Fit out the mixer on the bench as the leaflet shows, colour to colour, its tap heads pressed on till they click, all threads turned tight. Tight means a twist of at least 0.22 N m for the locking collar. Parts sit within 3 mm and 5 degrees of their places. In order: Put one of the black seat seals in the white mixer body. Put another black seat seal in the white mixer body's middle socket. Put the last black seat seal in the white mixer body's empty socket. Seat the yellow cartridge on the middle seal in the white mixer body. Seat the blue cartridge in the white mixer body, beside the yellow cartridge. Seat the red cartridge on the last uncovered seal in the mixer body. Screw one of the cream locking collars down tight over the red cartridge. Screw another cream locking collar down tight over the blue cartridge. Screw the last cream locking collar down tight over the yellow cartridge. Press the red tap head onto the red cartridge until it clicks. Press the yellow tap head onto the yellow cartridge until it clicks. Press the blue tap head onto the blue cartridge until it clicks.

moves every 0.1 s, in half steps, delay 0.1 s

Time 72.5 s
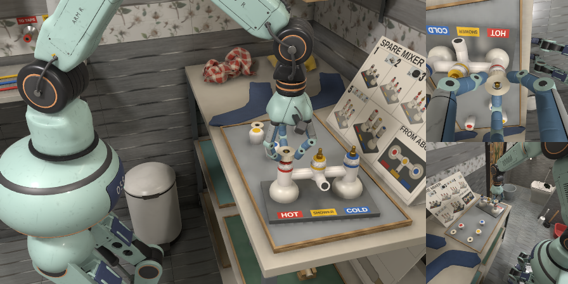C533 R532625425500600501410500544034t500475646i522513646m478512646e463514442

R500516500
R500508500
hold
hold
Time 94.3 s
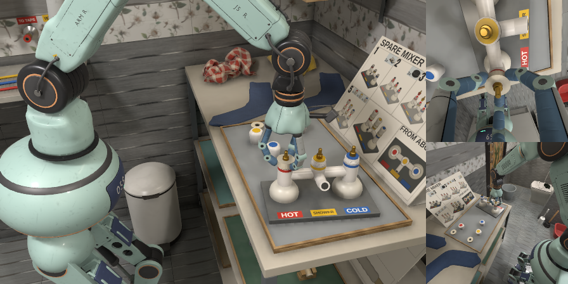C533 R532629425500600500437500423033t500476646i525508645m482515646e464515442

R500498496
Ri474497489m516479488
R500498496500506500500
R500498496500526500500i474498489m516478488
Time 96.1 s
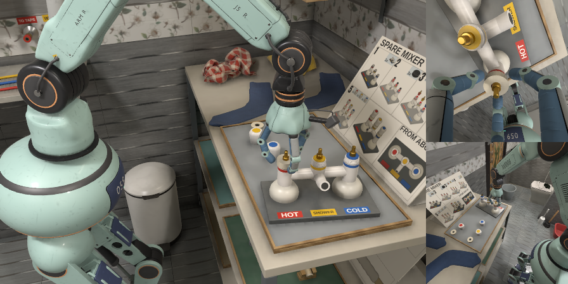C533 R532629425500600500420500440047t500468647i529514646m474517646e464515441

hold
Rm500499500
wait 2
R500490500
R500476500
R499454503500498500500
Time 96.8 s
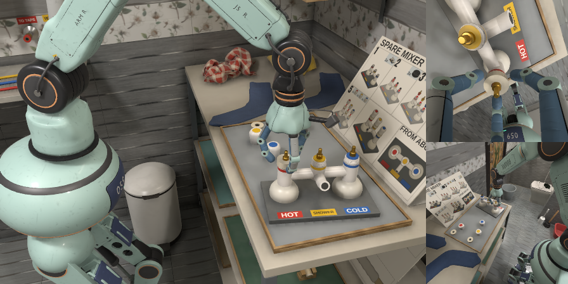C533 R532628425500600500420500440048t500468647i528516646m473516646e464515441

R498436510500492500500
R497430537500468500500
R494440567500442500500
R492470590500422500500
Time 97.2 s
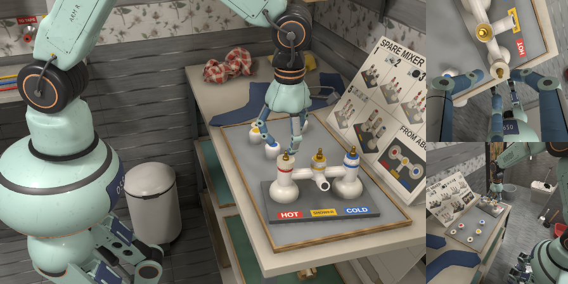C533 R531616428500600500427500432048t500468647i528516646m473516646e458510444

R490500604500408500500
R490522609501404502500
R490530606501406502500
R490536604502408499500
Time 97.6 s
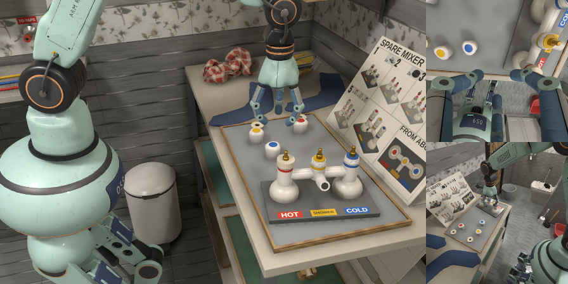C533 R530614450500600499484499401048t500468647i528516646m473516646e455508452

R489540603502410499500
R489542603502410499500
R491544602503410501500
R490546600503410501500
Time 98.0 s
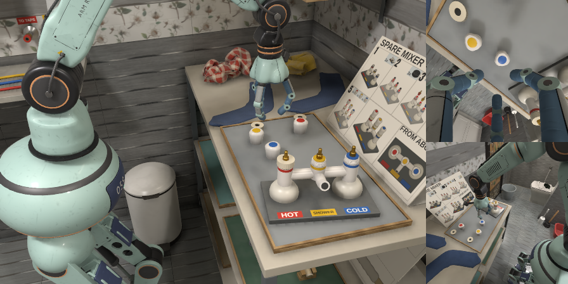C533 R528623473500600499551499414048t500468647i528516646m473516646e458510460

R490548600502410499500
R491550597502414499500
R491554593502418499500
R491554575500434500500
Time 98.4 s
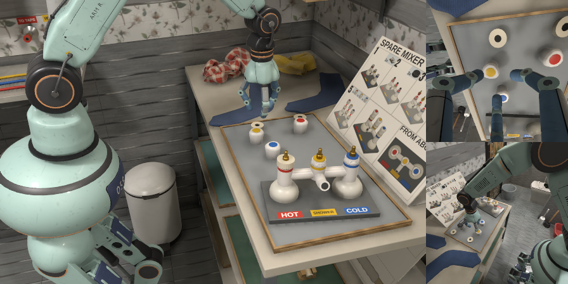C533 R526633495500600500594500465048t500468647i528516646m473516646e463516471

R494552554502452499500
R498542528502472499500
R498528510
R499514503
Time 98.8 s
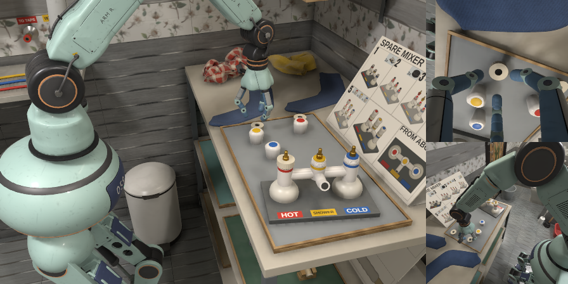C533 R525645507500600500600500503048t500468647i528516646m473516646e468524479

R500506500
hold
hold
hold
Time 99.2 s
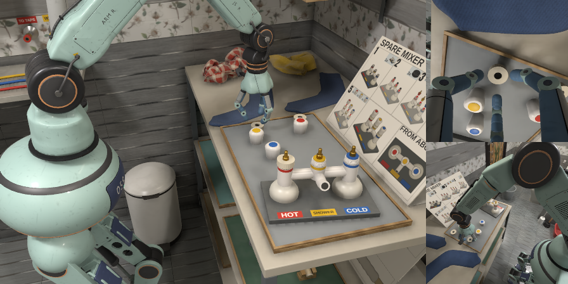C533 R524646508500600500600500503048t500468647i528516646m473516646e468524479

R502512499
R504526500
R503532501
R501530502
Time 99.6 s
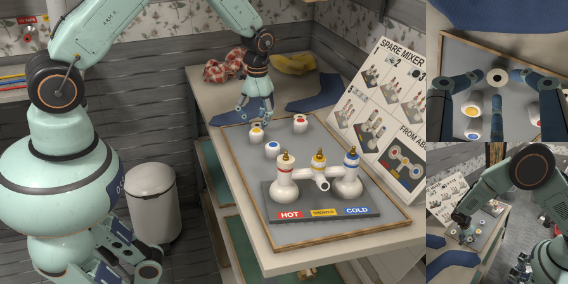C533 R525650508500600500600500502048t500468647i528516646m473516646e469526479

R500522500
R500516500
R500508500
hold
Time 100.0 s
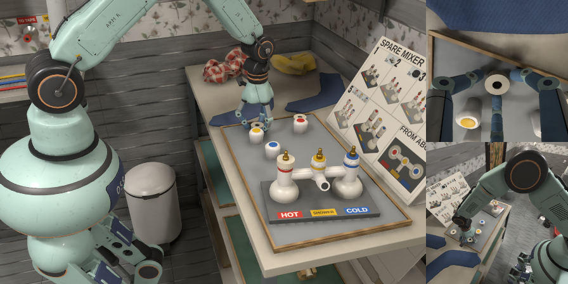C533 R525654508500600500600500502048t500468647i528516646m473516646e472529480

hold
R500500500t500505500i496498500m504498500
hold
Rt500505500
Rt500505500i496498500m504498500
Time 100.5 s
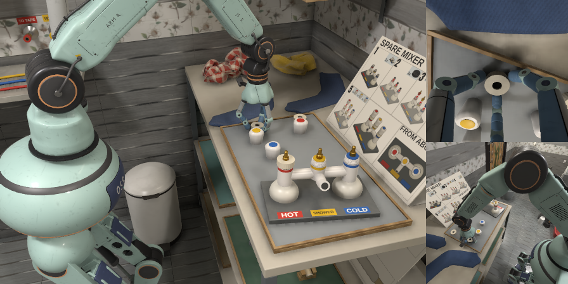C533 R525655508500600500600500502041t500472647i525514646m476514646e472529481

Rt500505500m504498500
Rt500502500i496498500
Rt500502499i497498499m503498499
Rt500506497i492495496m508495496
Rt500510495i488493494m512492494
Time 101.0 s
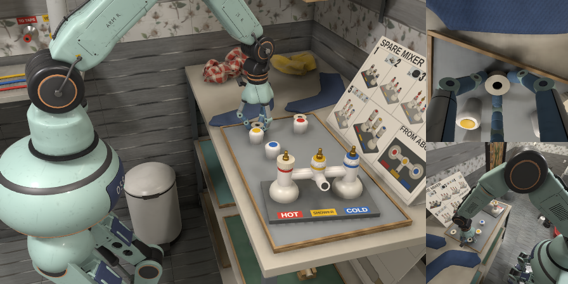C533 R525654508500600500600500502037t500474647i523514647m477514647e472529481

Rt500510496
Rm511494495
Ri490493496
hold
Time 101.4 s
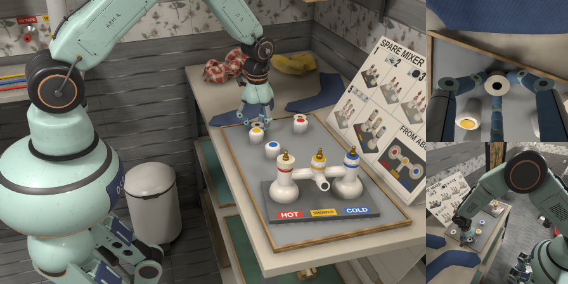C533 R525655508500600500600500502034t500475646i522513646m478513646e472529481

hold
R500490500
R501478497501498502500
R506462490501490502500
